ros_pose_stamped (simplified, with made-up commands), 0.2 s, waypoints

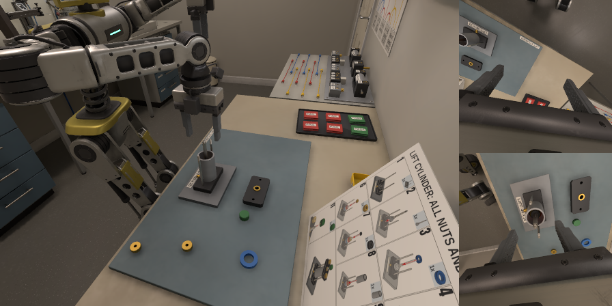R 432 -316 191, 0 0 -100, 97 -26 0, 69. L 403 -26 359, 0 0 -100, 0 100 0, 110. Base. Camera 553 -843 526, -8 80 -60, 100 7 -5
right_pose: {position: {x: 0.4323, y: -0.3160, z: 0.1910}, orientation: {x: 0.794, y: 0.608, z: -0.001, w: 0.001}}
right_gripper: {position: 0.0687}
left_pose: {position: {x: 0.4027, y: -0.0261, z: 0.3589}, orientation: {x: 0.000, y: 1.000, z: 0.000, w: 0.000}}
left_gripper: {position: 0.1100}
base: {forward: 0.0000, left: 0.0000, turn_left: 0.000}

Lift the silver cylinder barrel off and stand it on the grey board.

right_pose: {position: {x: 0.4323, y: -0.3160, z: 0.1830}, orientation: {x: 0.794, y: 0.608, z: -0.001, w: 0.001}}
left_pose: {position: {x: 0.4027, y: -0.0261, z: 0.3588}, orientation: {x: 0.000, y: 1.000, z: 0.000, w: 0.000}}
base: {forward: 0.0001, left: 0.0000, turn_left: 0.000}
